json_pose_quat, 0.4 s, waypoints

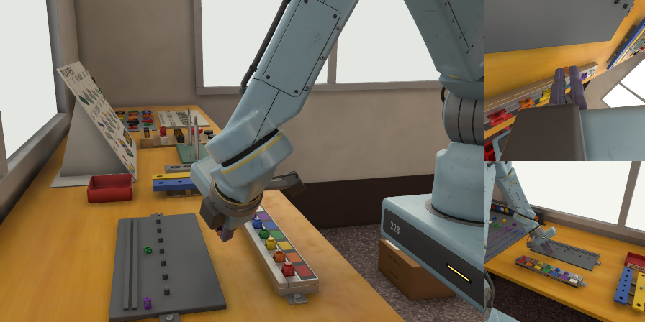R 514 45 51, 5 -62 -78, 43 -69 58, 8. Base. Camera 626 693 321, -20 -95 -24, -98 21 -1
{"arm": {"position": [0.514, 0.045, 0.051], "rotation": [0.326, 0.919, 0.216, -0.050], "gripper": 0.008}, "base": [0.000, 0.000, 0.000]}

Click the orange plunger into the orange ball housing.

{"arm": {"position": [0.488, 0.067, 0.058], "rotation": [0.308, 0.940, -0.132, 0.061], "gripper": 0.000}}
